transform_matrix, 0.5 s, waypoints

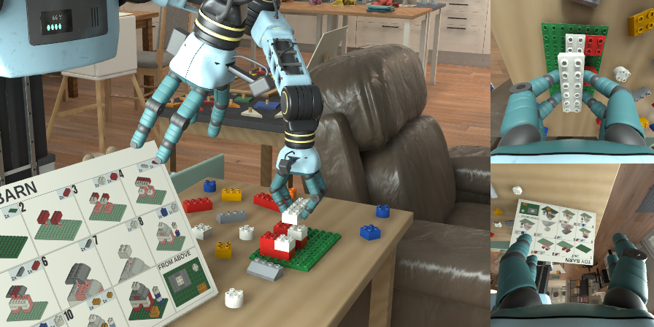R 531 -235 381, -39 -4 -92, 11 -99 0, 112, tips 19 -66 131, 19 66 131, -19 66 131, -19 -66 131. L 443 278 94, 0 1 -100, -99 -12 0, 24, tips 19 19 130, 19 -21 130, -19 -21 130, -19 20 130. Base. Camera 1071 -958 626, -50 81 -30, 85 52 1
right matrix: 0.915 0.105 -0.390 0.531 0.098 -0.994 -0.038 -0.235 -0.392 -0.004 -0.920 0.381; gripper: 0.112; thumb: 0.019 -0.066 0.131; index: 0.019 0.066 0.131; middle: -0.019 0.066 0.131; ring: -0.019 -0.066 0.131
left matrix: 0.117 -0.993 -0.005 0.443 -0.993 -0.117 0.010 0.278 -0.010 0.004 -1.000 0.094; gripper: 0.024; thumb: 0.019 0.019 0.130; index: 0.019 -0.021 0.130; middle: -0.019 -0.021 0.130; ring: -0.019 0.020 0.130
base: 0.000 0.000 0.000

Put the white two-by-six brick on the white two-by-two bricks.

right matrix: 0.915 0.105 -0.390 0.531 0.098 -0.994 -0.037 -0.235 -0.392 -0.004 -0.920 0.381
left matrix: 0.084 -0.996 -0.001 0.443 -0.996 -0.084 0.003 0.255 -0.003 0.001 -1.000 0.075; gripper: 0.010; thumb: 0.019 -0.010 0.115; index: 0.019 0.022 0.102; middle: -0.019 0.022 0.102; ring: -0.019 -0.022 0.102
